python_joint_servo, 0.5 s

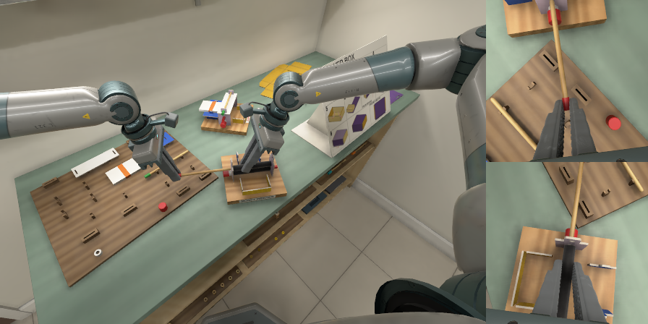R joints 98 45 -112 116 -85 52 162, 543 -131 65, 3 38 -93, 100 -7 0, 17. L joints 92 33 -101 109 -88 69 -19, 559 78 63, -1 -21 -98, -100 8 0, 9. Torso joints 654. Base. Camera 131 -19 576, 63 -16 -76, -24 -97 0
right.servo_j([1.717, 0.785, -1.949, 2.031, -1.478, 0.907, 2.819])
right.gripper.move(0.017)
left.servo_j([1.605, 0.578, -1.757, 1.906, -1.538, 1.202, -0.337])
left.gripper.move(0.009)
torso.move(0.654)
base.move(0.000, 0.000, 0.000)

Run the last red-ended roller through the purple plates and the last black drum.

right.gripper.move(0.009)
left.servo_j([1.598, 0.558, -1.752, 1.900, -1.538, 1.197, -0.324])
left.gripper.move(0.000)
